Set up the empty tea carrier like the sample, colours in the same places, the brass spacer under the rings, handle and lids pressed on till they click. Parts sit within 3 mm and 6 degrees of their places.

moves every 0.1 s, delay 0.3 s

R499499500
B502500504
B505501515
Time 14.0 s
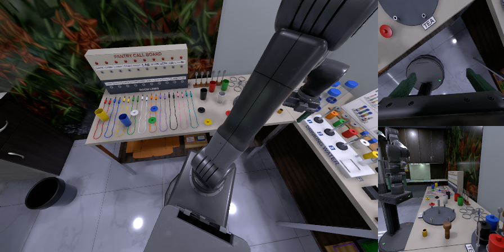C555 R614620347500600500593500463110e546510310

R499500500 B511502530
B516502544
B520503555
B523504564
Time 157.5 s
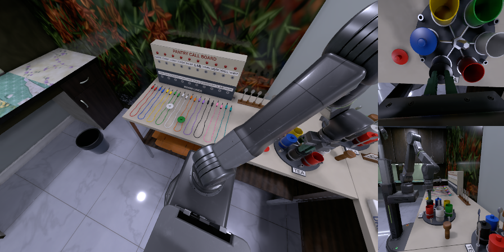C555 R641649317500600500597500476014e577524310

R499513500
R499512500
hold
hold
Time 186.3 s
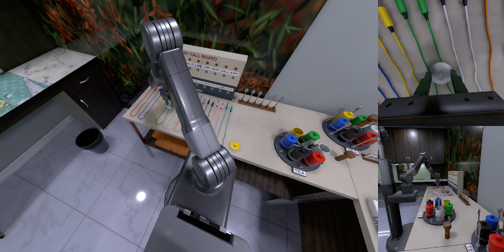C555 R464671415500600500583500444041e479541357

hold
hold
hold
hold
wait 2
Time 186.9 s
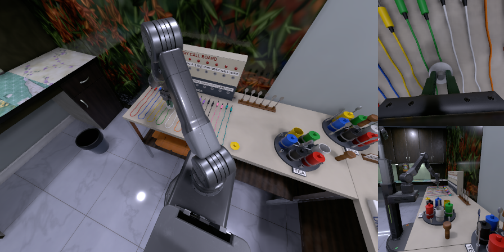C555 R464671415500600500583500444015e479541357

R501489499
R502478498
R510472494
R521472490
R534477485
R545484480
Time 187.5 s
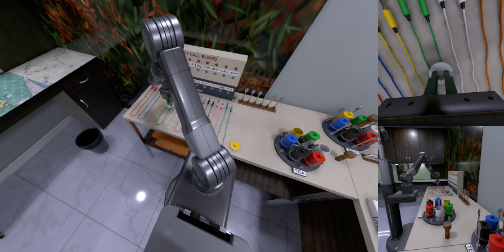C555 R464667415500600500583500444014e480539355

R550490477
R550493477500500499500
R550494477
R551493477
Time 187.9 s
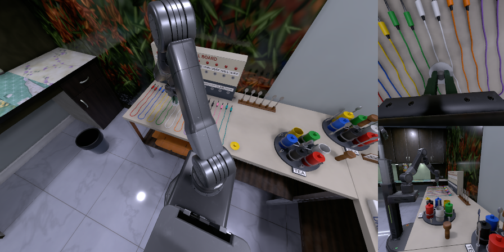C555 R475658410499600500583500444014e489529349

R551493477
R550494477
R550494476
R551493477
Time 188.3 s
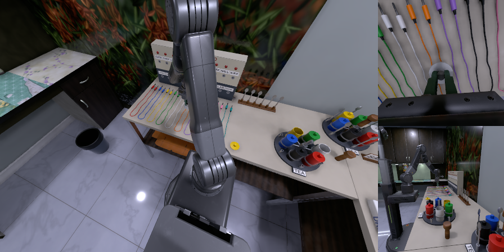C555 R499654399500600500583500444014e501522343

R551493477
R551494477
R551494477
R550493477
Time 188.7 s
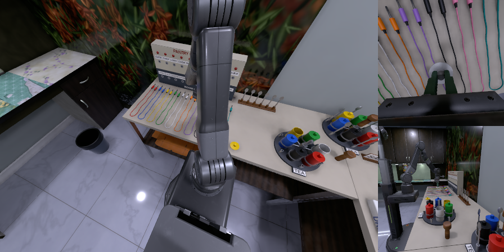C555 R521652390500600500583500444014e512517338

R550493478
R551494478
R551494477
R551494477
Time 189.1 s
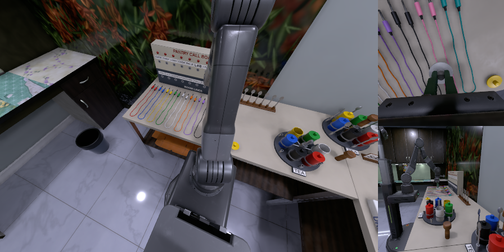C555 R540650381500600500583500444014e523514332

R550494478
R550494478
R551493478
R551493478
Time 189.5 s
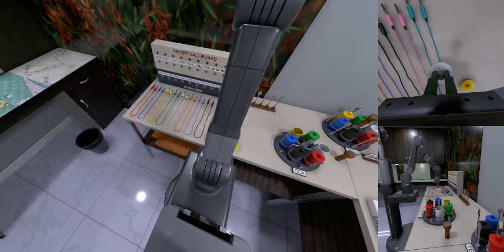C555 R562647371499600500583501444014e533513327

R551494478
R551494478
R551493478
R551494478
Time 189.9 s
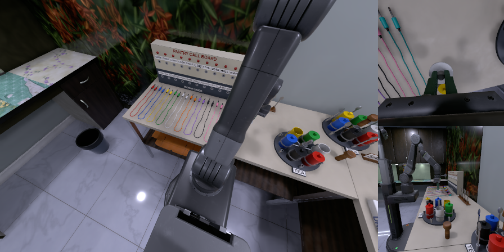C555 R587644360499600500583501444014e543513323

R550494478
R550494478
R550493478
R550493478
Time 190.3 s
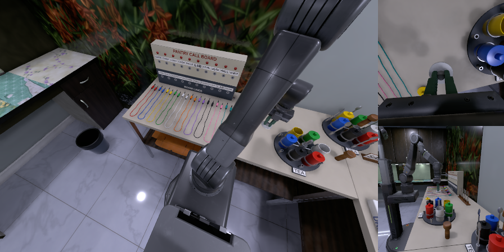C555 R609642351499600500583501444014e554515320

R549493477
R549494477
R549494478
R549494478
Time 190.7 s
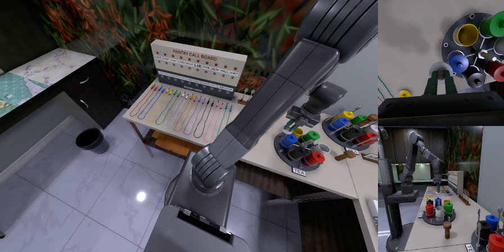C555 R628639342499600500583501444014e565519317

R549493477
R548494478
R544501480
R538507482
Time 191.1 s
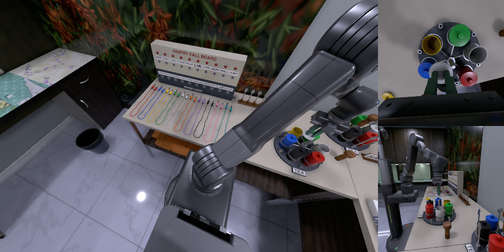C555 R653637331499600500583501444014e578526315

R525512488
R511514494
R502509498499500499500
hold
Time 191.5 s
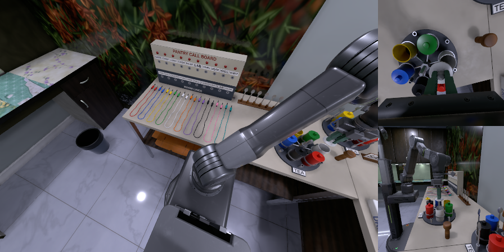C555 R672637323499600500583501444014e591535312

R499499500
hold
hold
hold
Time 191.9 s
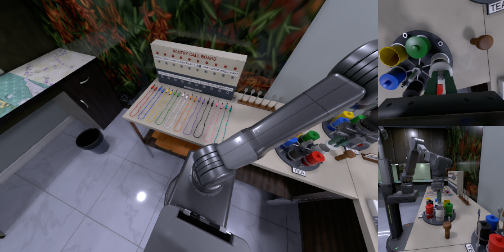C555 R675641321500600499583500444014e594539312

R498499500
R497499500
hold
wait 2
R498509500
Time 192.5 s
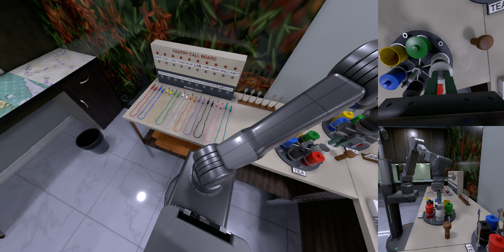C555 R675642321500600499583499444014e594539312

R498518500
R498519500
R499515500
R499512500
R499510499
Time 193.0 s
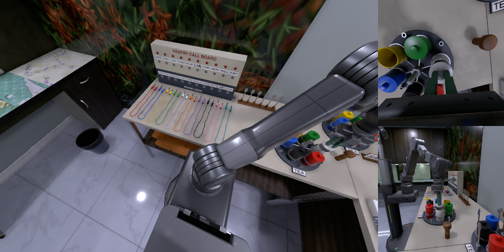C555 R675644321500600499583500444014e595540313

R499511499
R499515499
hold
R499513500
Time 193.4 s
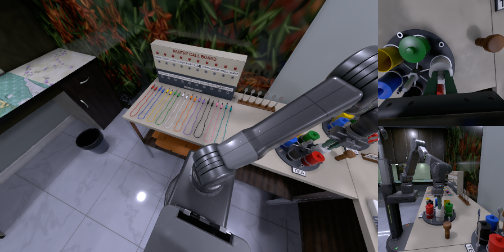C555 R675650322500600499583499444014e597542313

hold
hold
R499506500
R499500500500500500517
R499499500
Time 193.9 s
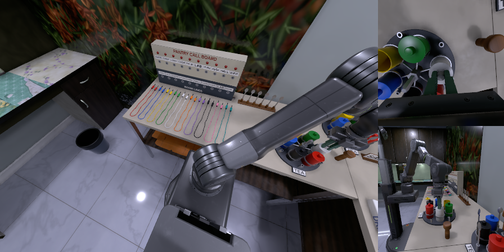C555 R676651322500600500583500444014e598543313

hold
hold
hold
hold
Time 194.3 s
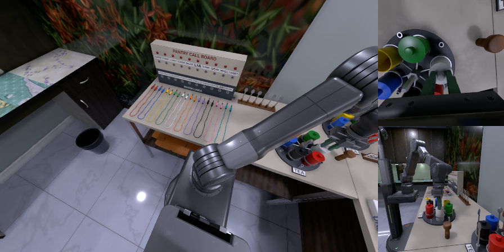C555 R675651322500600500583500445031e597542313

R498489499
R497478499
R493472500499500500500
R484473501498500501510
R470481503498500501500
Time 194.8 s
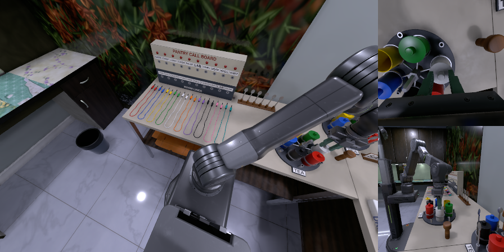C555 R675649321500600500583500444031e596541313

R456492504498500502500
R448501506498500502500
R446506506497500502500
R445508506497500502500
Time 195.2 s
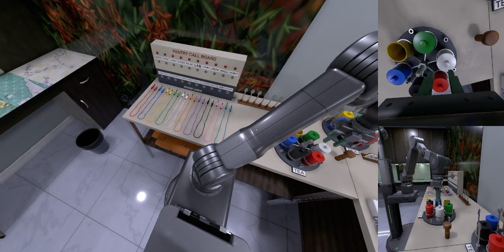C555 R668639322499600498583499444031e589534312

R445508506497500502500
R445507505497500502500
R445507505498500502500
R446508506498500503500
